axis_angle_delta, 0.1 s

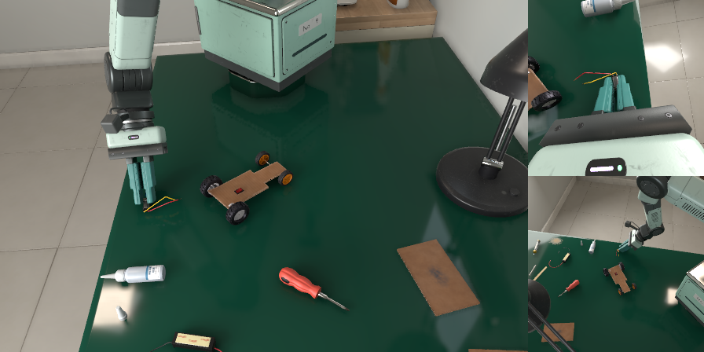R 461 119 780, 42 47 -78, 75 -66 0, 11. Camera 692 661 1347, -50 -51 -70, -67 74 -5

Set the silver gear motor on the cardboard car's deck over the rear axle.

position: -0.3 0.4 2.8; rotation: 0.00 -0.02 1.00 3.6; gripper: 0.0
